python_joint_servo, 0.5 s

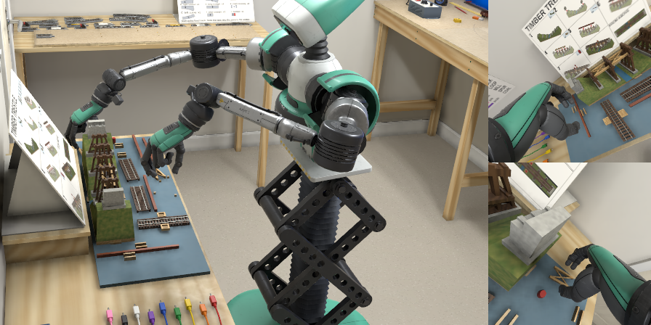R joints 84 48 -88 70 75 -46 17, 661 -293 45, 0 0 -100, 99 17 0, 42, tips 15 18 125, 24 76 125, 6 75 125, -10 40 66, -21 39 60. L joints 111 67 -95 118 71 -72 54, 507 226 208, 0 -1 -100, -100 0 0, 38, tips 15 -20 124, 24 -73 125, 6 -73 125, -10 -40 66, -21 -39 59. Torso joints 271. Base. Camera 777 1657 981, -28 -84 -46, -96 29 6
right.servo_j([1.474, 0.846, -1.537, 1.223, 1.316, -0.797, 0.295])
right.gripper.move(0.042)
right.move_thumb(0.015, 0.018, 0.125)
right.move_index(0.024, 0.076, 0.125)
right.move_middle(0.006, 0.075, 0.125)
right.move_ring(-0.010, 0.040, 0.066)
right.move_little(-0.021, 0.039, 0.060)
left.servo_j([1.941, 1.165, -1.658, 2.054, 1.232, -1.262, 0.951])
left.gripper.move(0.038)
left.move_thumb(0.015, -0.020, 0.124)
left.move_index(0.024, -0.073, 0.125)
left.move_middle(0.006, -0.073, 0.125)
left.move_ring(-0.010, -0.040, 0.066)
left.move_little(-0.021, -0.039, 0.059)
torso.move(0.271)
base.move(0.000, 0.000, 0.000)

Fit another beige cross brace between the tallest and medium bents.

right.servo_j([1.469, 0.846, -1.538, 1.224, 1.310, -0.790, 0.300])
right.move_thumb(0.015, 0.019, 0.124)
right.move_index(0.024, 0.075, 0.125)
right.move_middle(0.006, 0.075, 0.126)
right.move_ring(-0.011, 0.040, 0.066)
left.servo_j([1.931, 1.186, -1.662, 2.065, 1.224, -1.251, 0.944])
left.move_thumb(0.015, -0.021, 0.124)
left.move_index(0.024, -0.074, 0.125)
left.move_little(-0.021, -0.039, 0.060)
